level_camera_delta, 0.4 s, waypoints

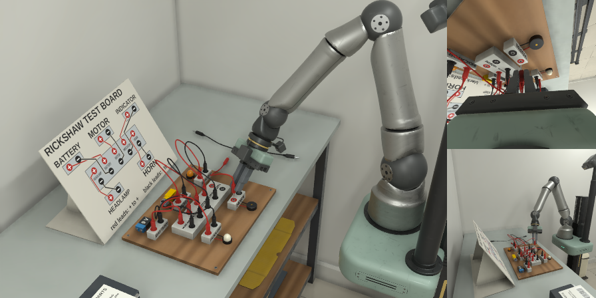R 19 966 1236, -46 81 -36, 62 0 -79, 10. Camera 1048, -1 56 83, 100 2 0

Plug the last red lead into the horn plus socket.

R500512500500500500490
